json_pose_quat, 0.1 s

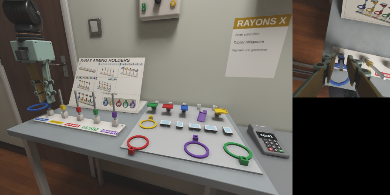R 549 222 99, 1 0 -100, 8 -100 0, 32. Camera 135 -400 284, 90 30 -31, 31 -95 -1
{"arm": {"position": [0.549, 0.222, 0.099], "rotation": [0.000, -0.999, -0.040, -0.006], "gripper": 0.032}}

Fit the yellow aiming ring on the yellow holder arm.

{"arm": {"position": [0.549, 0.222, 0.102], "rotation": [0.000, -0.999, -0.039, -0.006]}}
